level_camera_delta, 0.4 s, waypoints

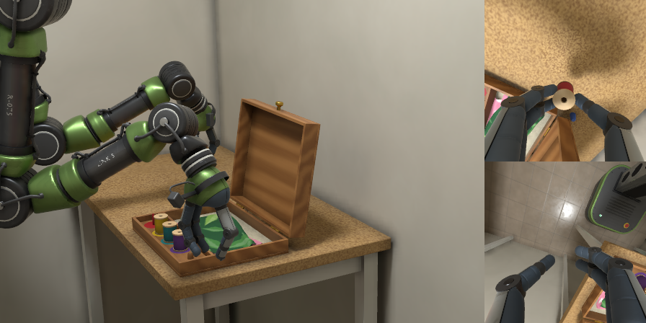R -79 552 1332, 0 100 0, -78 0 63, 30, tips 0 -24 145, 12 23 146, -12 23 147. L -122 566 1932, 0 100 0, 65 -1 76, 23, tips 0 20 145, 12 -20 147, -12 -19 146. Base. Camera 674, -1 28 96, 100 4 0

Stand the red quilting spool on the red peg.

R500500500t500500500i500500500m500500500 L420501357499520500485t500490496i500509497m500507498 B500500500
